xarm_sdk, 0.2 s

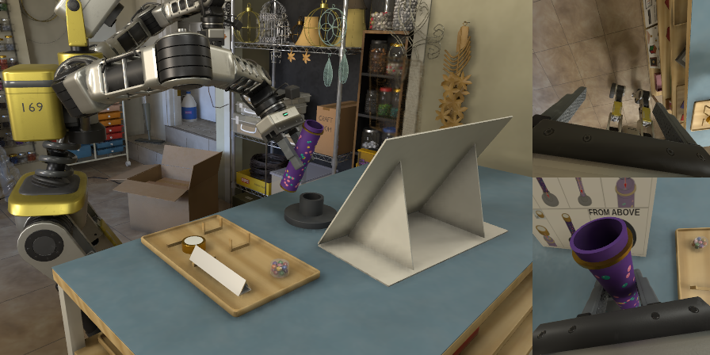R 499 -332 160, 41 -46 -79, -79 -62 -5, 40. L 403 168 314, 0 0 -100, 0 -100 0, 110. Base. Camera 119 -1213 441, 30 90 -32, 95 -31 2
right.set_servo_cartesian([499.2, -331.9, 160.1, -176.3, -38.0, -54.2])
right.set_gripper_position(309)
left.set_servo_cartesian([403.4, 168.4, 313.5, 180.0, -0.1, 0.1])
left.set_gripper_position(850)
base.move(0.0, 0.0, 0.0)

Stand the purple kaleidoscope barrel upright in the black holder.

right.set_servo_cartesian([519.2, -322.1, 160.9, -177.1, -46.8, -52.2])
right.set_gripper_position(229)
left.set_servo_cartesian([403.5, 168.6, 313.1, 179.9, -0.1, 0.1])
base.move(-0.1, 0.0, 0.0)
